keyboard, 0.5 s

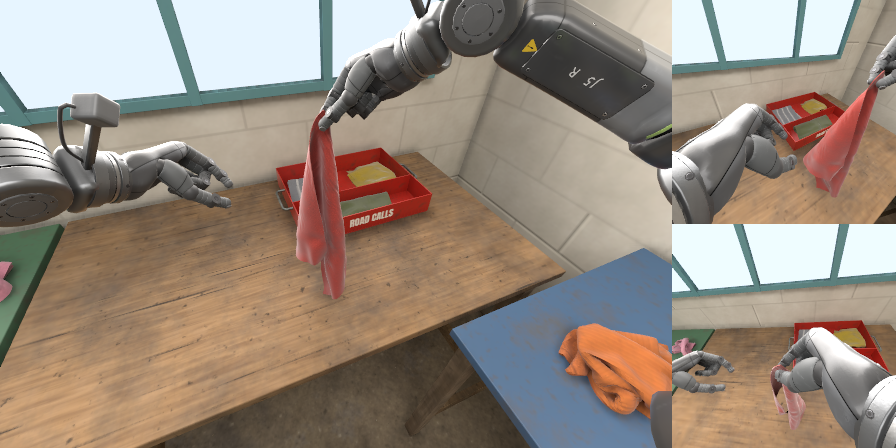R -15 165 408, -65 74 -16, -17 7 98, 0, tips 14 40 124, 16 54 126, 7 45 63, -10 43 56, -22 42 51. L -176 260 359, 64 73 22, 17 14 -98, 17, tips 15 -24 125, 15 -69 125, 6 -43 75, -10 -41 66, -22 -39 59. Base. Head -10 40. Camera 1386, 1 68 74, 100 -1 0

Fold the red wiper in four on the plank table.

R> d3 r2 s5 L> d2 r2 s4 B 18 3 2.9
